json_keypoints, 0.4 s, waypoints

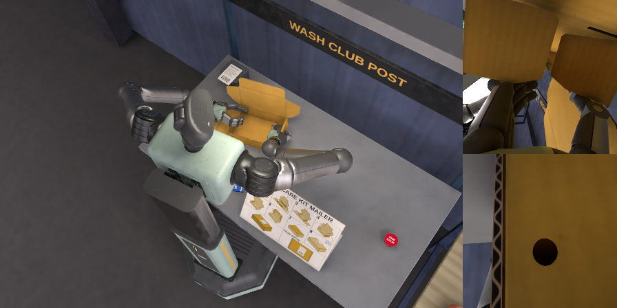R 502 -104 43, 74 12 -66, -11 99 5, 5, tips 0 -17 147, 23 5 143, 0 6 142, -23 7 142. L 460 96 88, 8 -97 -24, 97 13 -18, 51, tips 0 57 146, 23 -8 147, 0 -11 146, -23 -11 147. Base. Camera -398 -545 1864, 34 30 -89, 48 -87 -11
{"right": {"points": [413.2, -117.8, 122.9, 503.3, -116.2, 42.6, 500.5, -91.0, 44.0], "thumb": [0.0, -16.9, 146.6], "index": [23.0, 4.7, 143.1], "middle": [0.0, 6.2, 142.4], "ring": [-23.0, 6.9, 142.0]}, "left": {"points": [449.7, 211.7, 116.8, 494.3, 100.2, 81.6, 425.1, 91.0, 94.6], "thumb": [0.0, 57.4, 146.0], "index": [23.0, -7.7, 146.6], "middle": [0.0, -11.2, 146.4], "ring": [-23.0, -11.2, 146.6]}, "base": [0.0, 0.0, 0.000]}

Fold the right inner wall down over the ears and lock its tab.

{"right": {"points": [414.6, -120.0, 121.9, 505.5, -117.6, 43.0, 503.8, -97.7, 44.1], "thumb": [0.0, -4.7, 143.1], "index": [23.0, -5.8, 137.6], "middle": [0.0, 0.2, 139.5], "ring": [-23.0, -3.4, 136.5]}, "left": {"points": [449.4, 211.8, 112.0, 494.1, 100.3, 76.7, 424.2, 90.9, 91.0], "thumb": [0.0, 58.5, 145.8], "index": [23.0, -7.5, 146.5], "middle": [0.0, -11.4, 146.2], "ring": [-23.0, -11.1, 146.6]}, "base": [0.1, 0.0, 0.000]}
